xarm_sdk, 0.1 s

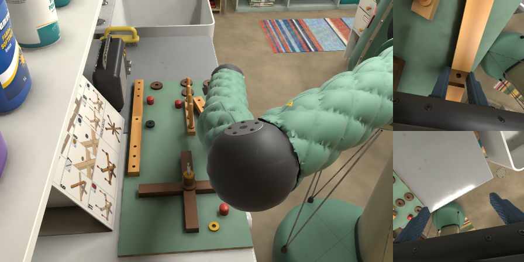R 733 -333 270, 0 0 -100, 0 -100 0, 110. L 509 220 33, 0 0 -100, -83 -55 0, 30. Camera 399 1017 769, 17 -73 -66, -97 -24 1
right.set_servo_cartesian([733.2, -332.8, 269.9, 179.9, 0.1, 0.0])
right.set_gripper_position(850)
left.set_servo_cartesian([508.7, 219.9, 33.4, -179.9, 0.2, -56.4])
left.set_gripper_position(230)

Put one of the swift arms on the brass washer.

right.set_servo_cartesian([732.9, -333.1, 270.1, 179.9, 0.1, 0.0])
left.set_servo_cartesian([508.5, 219.5, 71.2, -179.9, 0.2, -56.4])
left.set_gripper_position(152)
